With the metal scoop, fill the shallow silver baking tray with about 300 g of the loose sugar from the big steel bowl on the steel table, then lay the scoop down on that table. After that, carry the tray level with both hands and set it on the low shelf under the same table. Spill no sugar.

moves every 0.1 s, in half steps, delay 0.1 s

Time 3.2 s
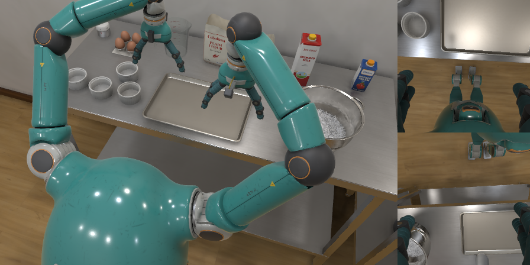C551 R523657400500600499405500532126t500425646i512574647m488574647e554632341 L472665455500600500595500469126t500575645i512426647m488426647e404634441

hold
R502500499
R506498500503498501500
R516496499505496503500
R527492499510492503500e516510484
R538492500511490502500e520514478
R548490499516486503500e528522476
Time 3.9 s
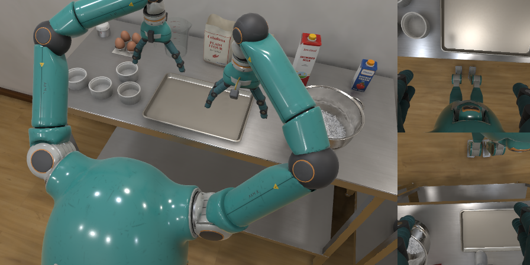C551 R527656400498600503404498529126t500425646i512574647m488574647e557633339 L472665455500600500595500469126t500575645i512426647m488426647e404634441

R559492499518482504500e535532473
R569494498521480506500e541538471
R576496500523476505500e545544472
R581502502524472502500e549550477
R584510505525468500500e551558483
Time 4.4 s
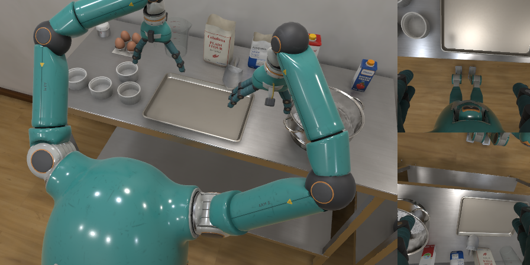C551 R543654400492598520401489510126t500425646i512574647m488574647e567642332 L472665455500600500595500469126t500575645i512426647m488426647e404634441

R585518514525464500500e554566490
R583526520527462497500e554572503
R578534531528458495500e553576514
R569542542527452491500e549578528
R557546557525448487500e542576543
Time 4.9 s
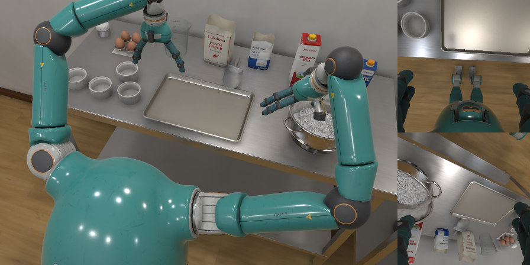C551 R565659405481590539404492474126t500425646i512574647m488574647e581661331 L472665455500600500595500469126t500575645i512426647m488426647e404634441

R541550571526444483500e536568557
R524548583526440478500e529564568
R509544588526440476500e520552578
R492538594525438473500e510540581
R476536599525436468500e502528588
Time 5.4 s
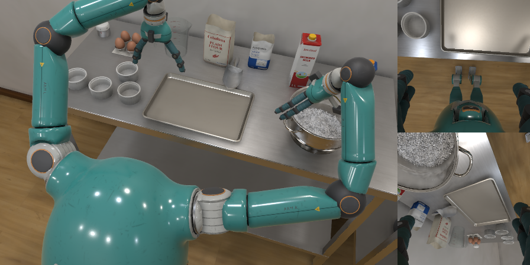C551 R575673427470583547436520426126t500425646i512574647m488574647e591681352 L472665455500600500595500469126t500575645i512426647m488426647e404634441

R464528599524436464500e495520584
R456522595523436463500e487510587
R447516592523436461500e481498580
R440512586522438459500e476492578
R434504579521440457500e471486575
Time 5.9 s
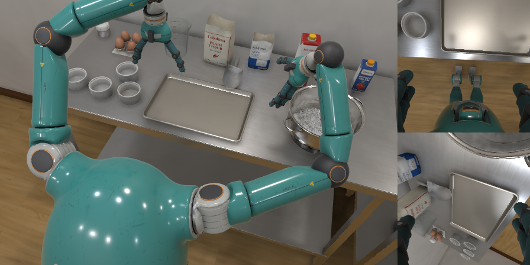C551 R565679450469583546492546412126t500425646i512574647m488574647e588683371 L472665455500600500595500469126t500575645i512426647m488426647e404634441

R432500574519442456500e467480566
R433496565517444456500e464474563
R433494558518448458500e465474552
R435490552516452461500e465472546
R441490543514456459500e464470542
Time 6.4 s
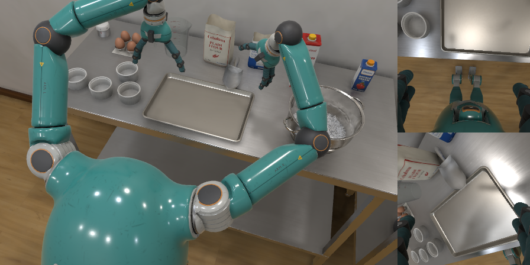C551 R548679470479586546555550433126t500425646i512574647m488574647e579677389 L472665455500600500595500469126t500575645i512426647m488426647e404634441

R445484538513460464500e465468535
R453492531510466467500e470480529
R460488524507470472500e470476525
R466492518505476477500e475478519
R475492515506482481500
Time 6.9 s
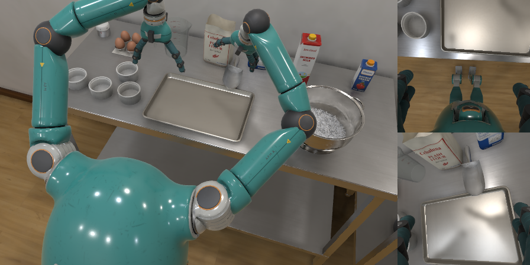C551 R534676480490587549588531463126t500425646i512574647m488574647e570670399 L472665455500600500595500469126t500575645i512426647m488426647e404634441

R484494510504490488500
R491498505502494493500
hold
hold
R500502500t500501500i500499500m500499500
